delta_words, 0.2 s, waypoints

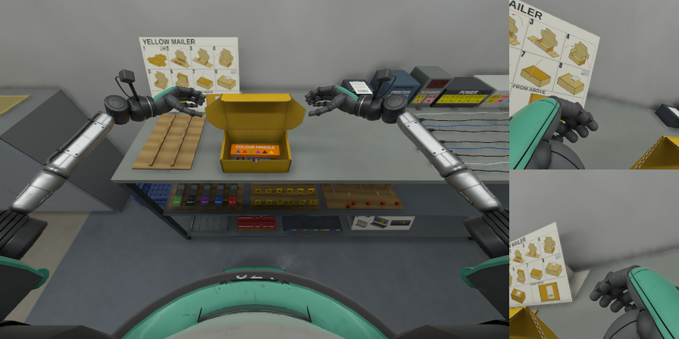R 188 326 510, -90 43 7, 3 -9 100, 66, tips 15 6 124, 21 87 126, 4 87 126, -12 88 121, -27 90 109. L -183 327 509, 90 43 7, 4 9 -99, 67, tips 15 -6 125, 21 -88 126, 4 -88 125, -12 -88 121, -28 -90 109. Base. Head 0 50. Camera 1360, 0 80 59, 100 0 0

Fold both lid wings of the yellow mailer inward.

R left 17 away 11 tipnear 2 ccw 5 tipright 1 open 1t500500500i500501501m500500499r500500500 L right 14 up 1 away 17 tipnear 2 cw 5 tipleft 1 close 1t500500500i500500500m500499500r500500500l500500500 B500500500 E501500
